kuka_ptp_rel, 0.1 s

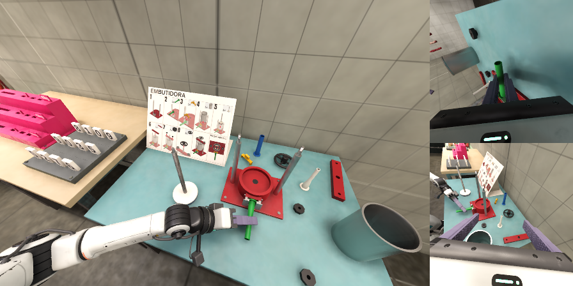R joints -23 61 69 98 -67 101 -46, 353 -487 327, 58 58 -57, 71 -71 0, 128. L joints 30 31 -74 114 -138 34 -111, 330 -116 34, 18 -83 -53, 15 55 -82, 15. Torso joints 346. Base. Camera 153 2 560, 73 2 -68, 3 -100 0

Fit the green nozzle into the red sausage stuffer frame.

L: GRIP(30.4)
